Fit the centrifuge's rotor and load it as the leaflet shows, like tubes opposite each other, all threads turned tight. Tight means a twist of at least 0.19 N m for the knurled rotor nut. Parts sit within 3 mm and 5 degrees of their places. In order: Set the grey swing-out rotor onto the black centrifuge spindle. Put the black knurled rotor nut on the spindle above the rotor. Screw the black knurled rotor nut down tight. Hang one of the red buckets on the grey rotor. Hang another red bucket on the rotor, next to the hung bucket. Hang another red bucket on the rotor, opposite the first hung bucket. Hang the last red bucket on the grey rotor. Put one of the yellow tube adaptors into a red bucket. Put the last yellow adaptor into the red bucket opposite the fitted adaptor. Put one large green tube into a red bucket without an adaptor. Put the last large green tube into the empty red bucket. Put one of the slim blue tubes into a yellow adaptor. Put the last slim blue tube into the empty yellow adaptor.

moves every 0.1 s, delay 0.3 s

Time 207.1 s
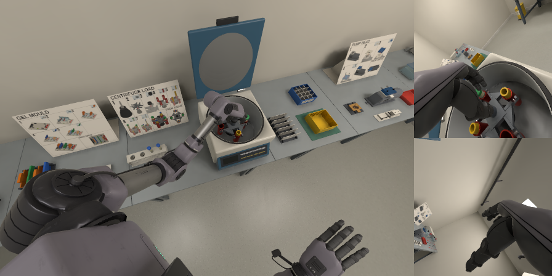C564 R599634224590524535501417556096t515488623i526605624m505606625r484606622l460602603e513639122 L540670351510599512401510494046t515484624i523423625m505422625r489460566l473462559e467641281

B499494532
B498493541
B498491549
B498490557
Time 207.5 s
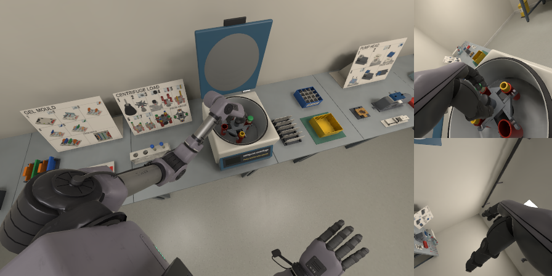C564 R594634233590524536500417556096t515488623i526605624m505606625r484606622l460602603e507640130 L533670358510599512401510493046t515484624i523423625m505422625r489460566l473462559e462641288

B498489562
B497488569
B497487574
B497486578
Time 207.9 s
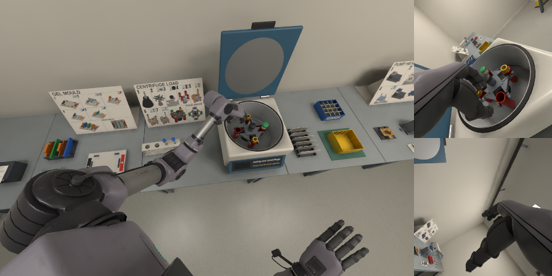C564 R598635234589524539498417556096t515488623i526605624m505606625r484606622l460602603e517641128 L532671357509599512401511489046t515484624i523423625m505422625r489460566l473462559e464642284

B497485581
B497486580
L500500500500500500500 B497485582
B498486580
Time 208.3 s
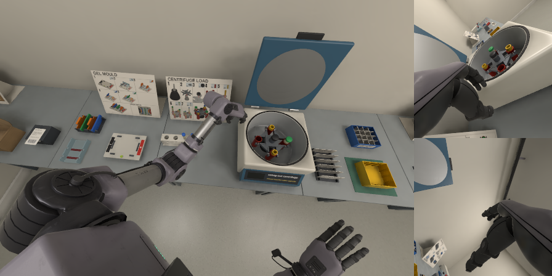C564 R596629237588524540497417556096t515488623i526605624m505606625r484606622l460602603e515634130 L529664360509599512401511489046t515484624i523423625m505422625r489460566l473462559e461635286

B498486578
B497486577
B497487571
B498489566
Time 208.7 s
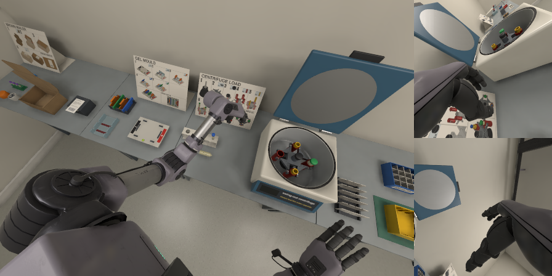C565 R602633232589524538499417556096t515488623i526605624m505606625r484606622l460602603e515638127 L538668357510599512401511491046t515484624i523423625m505422625r489460566l473462559e470639286

B498490560
B498491553
B498492546
B498493538
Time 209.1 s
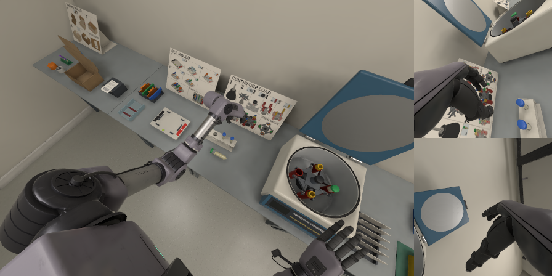C564 R598633234589524539498417556096t515488623i526605624m505606625r484606622l460602603e516638129 L533668358510599512401511490046t515484624i523423625m505422625r489460566l473462559e464640285

B499495529
B499496520
B500498509
hold
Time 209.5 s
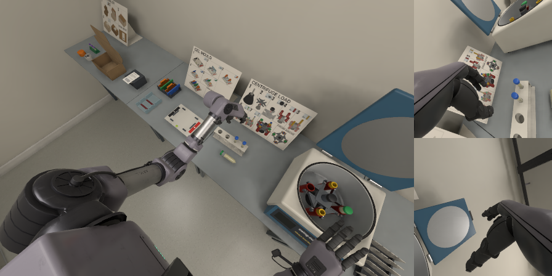C565 R595635231590524537500417556096t515488623i526605624m505606625r484606622l460602603e510640128 L533670356510599512401511493046t515484624i523423625m505422625r489460566l473462559e462642286

hold
hold
hold
L497506498497497499500
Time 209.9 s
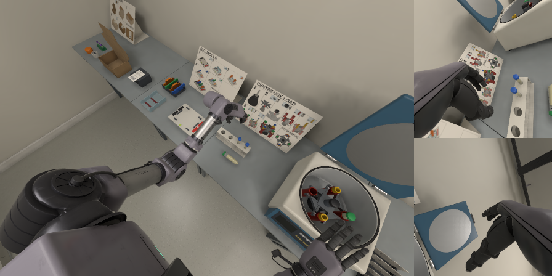C564 R601632234590524536500417556096t515488623i526605624m505606625r484606622l460602603e516638131 L541668360510599512401511494046t515484624i523423625m505422625r489460566l473462559e469639290

L493512495494494498500
L489518493491491497500
L488522491489489495500
L487523491488489494500
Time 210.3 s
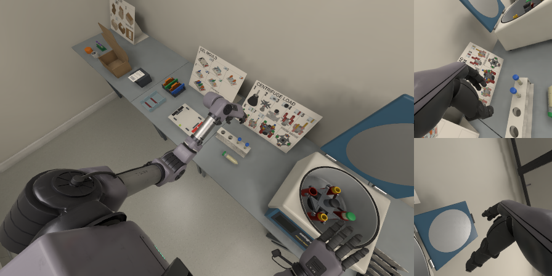C564 R601632234590524536500417556096t515488623i526605624m505606625r484606622l460602603e516638131 L539670359511599508401512489046t515484624i523423625m505422625r489460566l473462559e467640289

L487524490488489494500
L487524490489489493500
L486525490489488493500
L485524490489489492500
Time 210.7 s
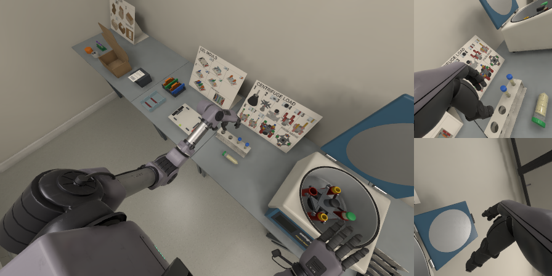C564 R601632234590524536500417556096t515488623i526605624m505606625r484606622l460602603e516638131 L534680355518598494406516471046t515484624i523423625m505422625r489460566l473462559e458644286

L486525490490489491500
L485526489490489491500
L485526489490489491500
L485526489491489490500
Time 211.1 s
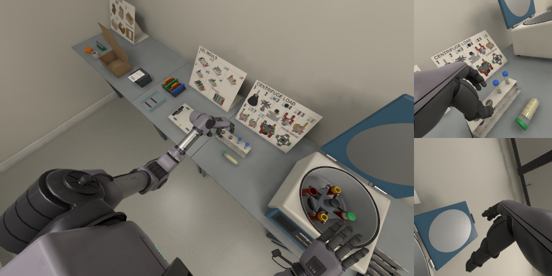C564 R601632234590524536500417556096t515488623i526605624m505606625r484606622l460602603e516638131 L529690350532593482414520452046t515484624i523423625m505422625r489460566l473462559e447647281

L485526489492489489500
L486525489493490489500
L487523490494491490500
L490518492495493492500
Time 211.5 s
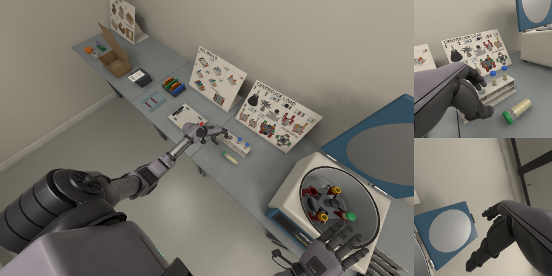C564 R601632234590524536500417556096t515488623i526605624m505606625r484606622l460602603e516638131 L523701345549584477427525436046t515484624i523423625m505422625r489460566l473462559e437649276

L493513494496495495500
L496506498498497497500
hold
hold
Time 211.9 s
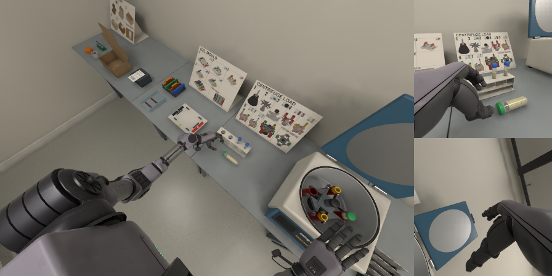C564 R601632234590524536500417556096t515488623i526605624m505606625r484606622l460602603e516638131 L519709341561576477438527427046t515484624i523423625m505422625r489460566l473462559e432649273

hold
hold
L505506497
L510514495
L514520493
